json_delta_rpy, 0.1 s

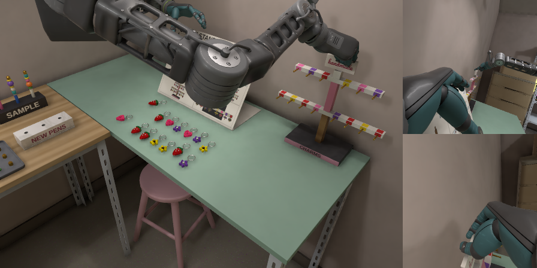R 706 -55 333, 44 56 -70, 79 -61 1, 3, tips 20 34 124, 16 60 125, 6 44 74, -10 40 66. L 244 254 311, 15 -84 -52, -92 7 -38, 96, tips 15 12 123, 21 -106 124, 4 -106 125, -13 -107 122. Base. Camera 274 -923 724, 2 79 -61, 100 -2 0

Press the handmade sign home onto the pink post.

{"right": {"grip": 0.00, "thumb": {"thumb_x": -0.1, "thumb_y": 1.8, "thumb_z": -1.2}, "index": {"index_x": 0.1, "index_y": -1.9, "index_z": -1.2}}}
